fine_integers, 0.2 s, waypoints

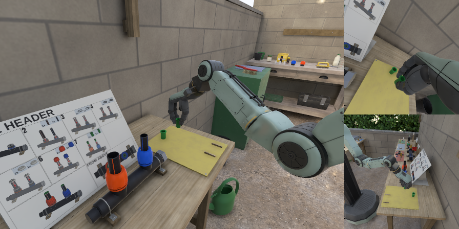R 737 -149 125, 0 -1 -100, 100 -6 0, 8, tips 20 42 148, 31 70 150, 7 69 150, -13 50 68. Base. Camera 287 359 475, 63 -65 -43, -71 -70 2
73688,-14871,12463,22790,21495,-41,839,1991,4190,14824,3061,7020,14976,744,6858,14957,-1336,5050,6838,0,0,0

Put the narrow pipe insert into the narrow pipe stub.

72534,-10275,15551,22013,22460,-69,0,2187,6876,13726,2808,5699,14466,680,5475,14260,-1336,5129,6694,-7,0,1
